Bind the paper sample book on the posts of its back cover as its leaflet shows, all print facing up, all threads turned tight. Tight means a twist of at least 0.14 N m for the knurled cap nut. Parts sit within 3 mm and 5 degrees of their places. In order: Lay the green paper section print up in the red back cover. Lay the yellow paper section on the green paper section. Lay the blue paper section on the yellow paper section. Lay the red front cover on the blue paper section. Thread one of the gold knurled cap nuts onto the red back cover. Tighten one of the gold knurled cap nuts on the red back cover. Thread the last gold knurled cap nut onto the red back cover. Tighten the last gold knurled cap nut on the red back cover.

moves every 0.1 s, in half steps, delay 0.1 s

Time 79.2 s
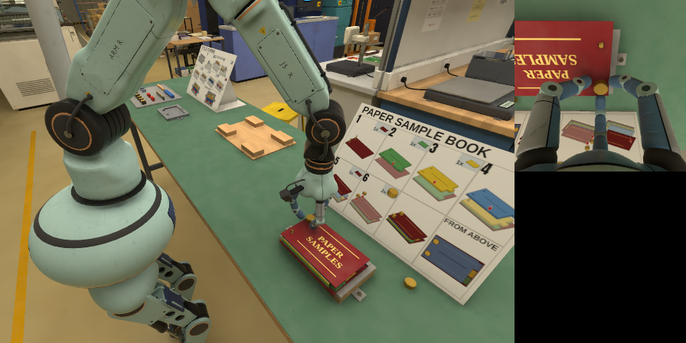C535 R529615365499600499479501598031t500476647i520511646m480512647e473488376

R500502500501384498500t500506500i496498500m505497500
R500500500500412500500
R500500500500438500500t500506499i496498500
R500500500500468500500t500506499i496498500m505497499
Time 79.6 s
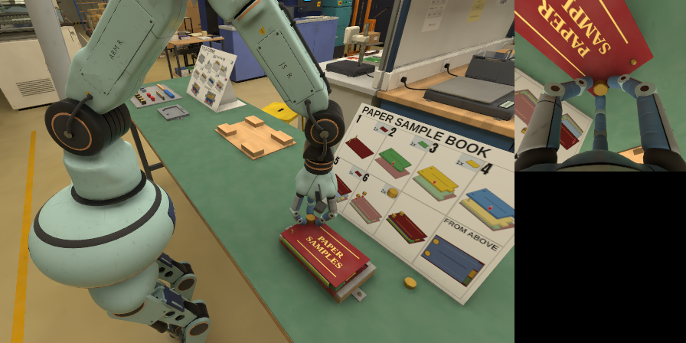C535 R529615365500600499415500553024t500480647i518510646m483510647e473488376

R500500500500490500500t500506500i496498500m505497500
Rt500499500i496498500m501499500
Rt500502498i496498498m505497497
R498500499500506500500t500507496i491495495m510494494
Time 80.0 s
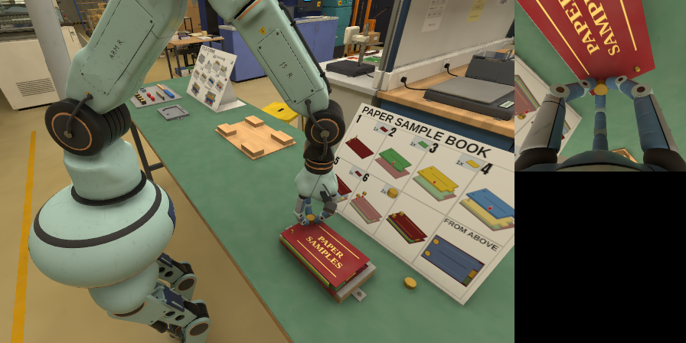C535 R529615365500600499408500539019t500484647i516509647m485509648e473488376

R500500500500534500500i491495494m511494494
R500500500500566500500t500508497
R500500500500594500500
R500498500500610500500t500508496i490495495m511493494
